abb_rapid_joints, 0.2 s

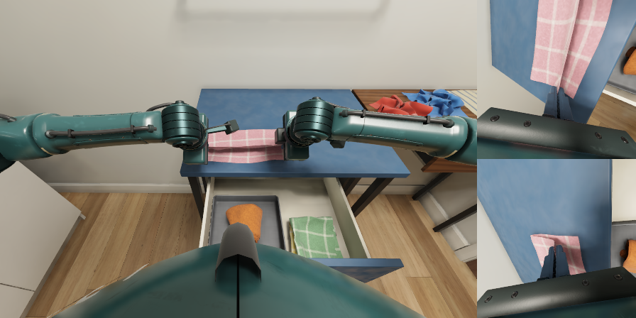R joints 79 41 -90 115 45 -79 -11, 510 -133 206, 57 0 -82, -82 1 -57, 2. L joints 80 35 -91 116 45 -82 -6, 497 93 208, 58 -2 -82, -82 0 -58, 2. Torso joints 291. Base. Head 0 48. Camera 108 0 592, 67 0 -74, 0 -100 0
T_ROB_R: MoveAbsJ [79.0,40.8,-89.6,115.4,45.1,-79.3,-10.7], vmax, fine, tool0;
T_ROB_R: g_MoveTo 2.0;
T_ROB_L: MoveAbsJ [79.7,34.9,-90.7,115.7,44.5,-82.0,-5.9], vmax, fine, tool0;
T_ROB_L: g_MoveTo 1.7;
Set_torso [291.0];
Set_base [0.0,0.0,0.0];
Set_head [-0.1,48.0];

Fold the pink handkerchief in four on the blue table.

T_ROB_R: MoveAbsJ [78.6,41.2,-89.8,117.0,44.5,-80.0,-9.7], vmax, fine, tool0;
T_ROB_R: g_MoveTo 5.1;
T_ROB_L: MoveAbsJ [79.4,35.2,-91.0,117.1,43.7,-82.7,-5.0], vmax, fine, tool0;
T_ROB_L: g_MoveTo 0.0;
Set_base [0.0,-0.2,0.0];
